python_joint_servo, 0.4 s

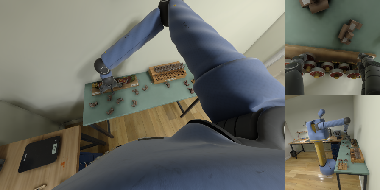R joints 96 10 -118 113 -60 -32 93, 694 109 844, 44 12 -89, -13 99 7, 152, tips 0 -90 177, 15 90 178, -15 89 178. Torso joints 728. Base. Head -16 57. Camera 124 -22 1530, 52 -15 -84, -27 -96 0
arm.servo_j([1.676, 0.174, -2.066, 1.968, -1.045, -0.555, 1.622])
arm.gripper.move(0.152)
arm.move_thumb(0.000, -0.090, 0.177)
arm.move_index(0.015, 0.090, 0.178)
arm.move_middle(-0.015, 0.089, 0.178)
torso.move(0.728)
base.move(0.000, 0.000, 0.000)
head.move(-0.278, 0.995)

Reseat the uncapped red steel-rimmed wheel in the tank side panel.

arm.servo_j([1.669, 0.198, -2.066, 1.973, -1.017, -0.562, 1.596])
arm.move_thumb(0.000, -0.089, 0.178)
